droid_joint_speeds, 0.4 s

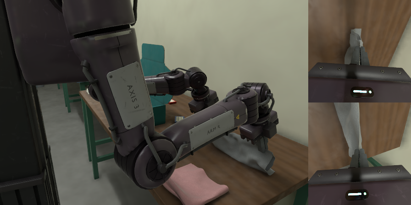R joints 10 3 -15 92 -12 -76 109, 575 -120 91, 42 6 -90, 90 13 43, 2. L joints 8 10 -30 98 17 -80 -67, 537 119 91, 42 6 -91, 90 14 42, 2. Torso joints 824. Base. Camera 51 -548 446, 32 89 -33, 94 -34 0

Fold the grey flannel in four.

[-0.35, 0.27, -0.19, 0.18, 0.21, 0.51, 0.05, 1.00, -0.14, 0.33, -0.44, 0.07, 0.33, 0.43, 0.21, 1.00, 0.000, 0.000, 0.000, 0.000]
